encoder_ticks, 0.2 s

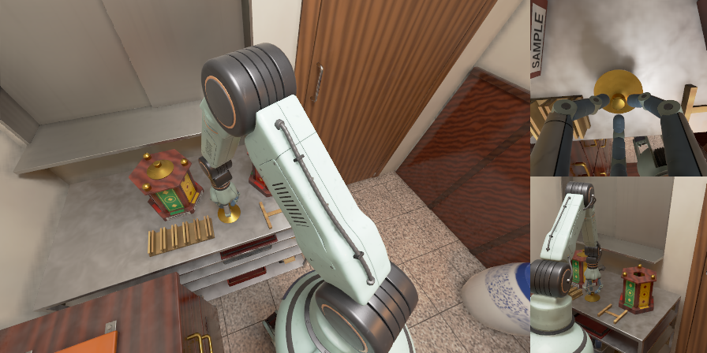R joints -7 39 111 -1 25 149, 451 57 54, -1 0 -100, -78 -63 0, 30, tips 0 -24 145, 19 11 145, -20 12 145. Torso joints 310. Base. Head -34 51. Camera 32 167 756, 52 -35 -78, -56 -83 0
1969,2488,3311,2035,2337,3743,30,0,-24,145,19,11,145,-20,12,145,310,0,0,2048,1659,2634

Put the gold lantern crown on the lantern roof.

1968,2505,3310,2025,2317,3759,19,0,-18,145,14,8,145,-14,8,145,310,0,0,2048,1661,2633
